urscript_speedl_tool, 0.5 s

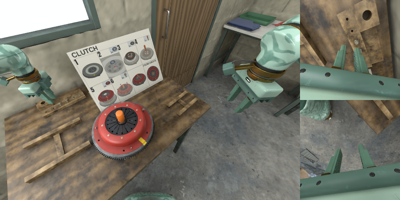R 288 318 250, 1 100 0, -8 0 100, 40. L -462 428 364, 1 100 -1, -9 1 100, 20. Base. Head 0 50. Camera 513, 0 77 64, 100 0 0

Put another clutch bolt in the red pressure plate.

speedl(in_tool([0.000, 0.000, 0.000, 0.00, 0.00, 0.00]), a=5) # right
rq_move(163) # right
speedl(in_tool([0.014, 0.025, 0.057, 0.00, 0.01, -0.18]), a=5) # left
rq_move(209) # left
set_base([0.000, 0.000, 0.000])
set_head([0.00, 0.00])
